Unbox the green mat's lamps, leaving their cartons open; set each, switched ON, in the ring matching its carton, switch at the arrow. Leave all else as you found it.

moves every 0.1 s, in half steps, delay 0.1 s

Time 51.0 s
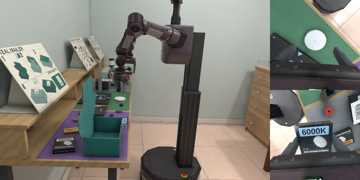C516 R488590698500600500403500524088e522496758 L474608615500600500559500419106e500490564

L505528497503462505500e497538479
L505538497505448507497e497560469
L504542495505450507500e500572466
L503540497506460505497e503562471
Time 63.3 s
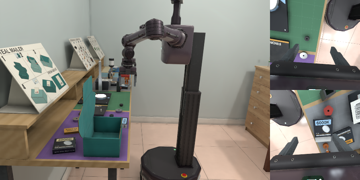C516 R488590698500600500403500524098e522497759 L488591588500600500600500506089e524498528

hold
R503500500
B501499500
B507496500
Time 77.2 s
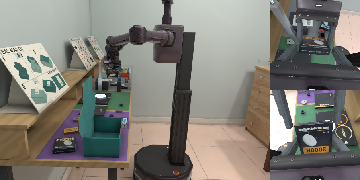C516 R457584649501567426400500499088e498512760 L457574645500574567600500501099e504506539

L503498500
hold
L503498500500500500497
hold
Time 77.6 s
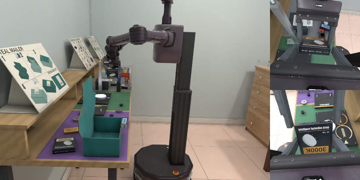C516 R457584649501567426400500499088e498512760 L458574645500574567600499501093e504506539

L503500500502500501497
hold
L503498500499500502497
hold
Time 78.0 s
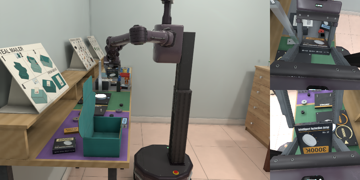C516 R457584649501567426400500499088e498512760 L457574644499574567600500501089e504506539

L503498503500500500497
L503498500
hold
L503496497500500500497
L503494497
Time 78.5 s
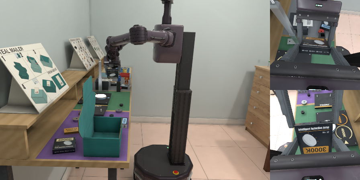C516 R457584649501567426400500499088e498512760 L457574644499574567600500501089e504506539

L502492494
L502492494
L502494494
L504492493
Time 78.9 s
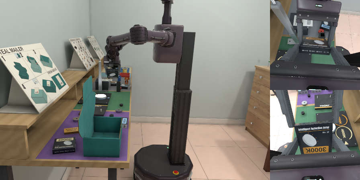C516 R457584648501566425400500499088e498512760 L457574644499574567600500501089e505506538

L502492491
L502494491500500500500
L502496491504498501500
L502496491507498501500
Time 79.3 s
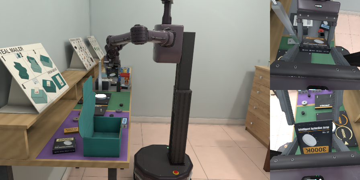C516 R457584648501567425400500499088e498512760 L458573643499573569600500501090e506506537

L500496490513498500500
L504496493518500500500
L504498493523500501500
L502498494526500500500
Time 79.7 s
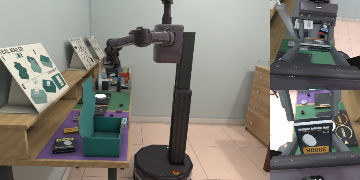C516 R457584649500567426400500499088e498512760 L457573641498563578600500502089e511510533

L503500497528502500500
L503500497531502500500
L502500494531500500500
L504500495530500501500
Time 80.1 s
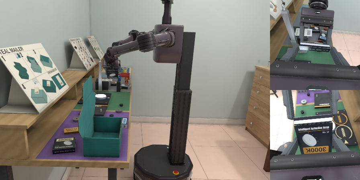C516 R457585649500567426400500499088e498512760 L457573640499543590600500501089e516516530

L503500497530500501500
L503500497530500501500
L501502496530500501500
L503502497531500500500
